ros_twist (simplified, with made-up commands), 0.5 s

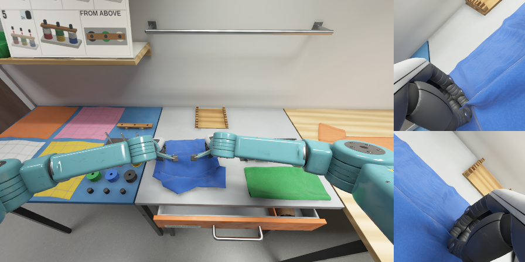R 559 -53 772, 2 0 -100, 100 7 2, 0, tips 16 42 121, 21 56 123, 4 58 123. L 545 142 773, 2 0 -100, -100 -8 -2, 1, tips 16 -42 121, 21 -57 123, 4 -60 123. Base. Head 0 45. Camera 178 0 1293, 71 0 -71, 0 -100 0

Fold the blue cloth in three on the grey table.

right_twist: {linear: {x: 0.010, y: 0.001, z: -0.001}, angular: {x: 0.00, y: 0.00, z: 0.00}}
right_gripper: {position: 0.000}
right_thumb: {thumb_x: 0.000, thumb_y: 0.002, thumb_z: 0.000}
right_index: {index_x: -0.002, index_y: -0.003, index_z: 0.002}
right_middle: {middle_x: 0.000, middle_y: -0.003, middle_z: -0.001}
left_twist: {linear: {x: 0.009, y: 0.000, z: 0.000}, angular: {x: 0.00, y: 0.00, z: 0.00}}
left_gripper: {position: 0.000}
left_thumb: {thumb_x: 0.000, thumb_y: -0.005, thumb_z: -0.002}
left_index: {index_x: 0.000, index_y: 0.005, index_z: -0.001}
left_middle: {middle_x: 0.000, middle_y: 0.006, middle_z: -0.001}
cmd_vel: {linear: {x: 0.000, y: 0.000}, angular: {z: 0.000}}
head: {pan: 0.00, tilt: 0.00}
